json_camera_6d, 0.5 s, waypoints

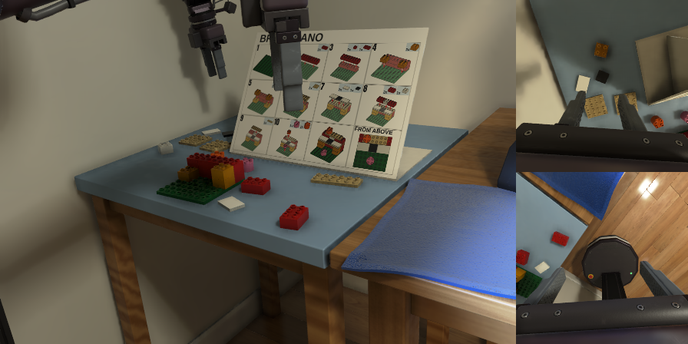R 34 -99 591, 9 93 35, 6 34 -94, 110. L -106 -258 1275, 22 88 42, 52 26 -82, 47. Base. Camera 1129, -9 -93 -35
{"right": {"position": [0.034, -0.099, 0.591], "rotation": [0.994, -0.107, 0.024, 0.060, 0.345, -0.937], "gripper": 0.110}, "left": {"position": [-0.106, -0.258, 1.275], "rotation": [0.826, -0.396, 0.401, 0.519, 0.256, -0.816], "gripper": 0.047}, "base": [0.000, 0.000, 0.000]}

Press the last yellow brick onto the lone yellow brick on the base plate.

{"right": {"position": [0.034, -0.099, 0.589], "rotation": [0.994, -0.106, 0.024, 0.060, 0.345, -0.937], "gripper": 0.110}, "left": {"position": [-0.107, -0.259, 1.272], "rotation": [0.826, -0.396, 0.400, 0.518, 0.257, -0.815], "gripper": 0.047}, "base": [0.000, 0.028, -0.037]}
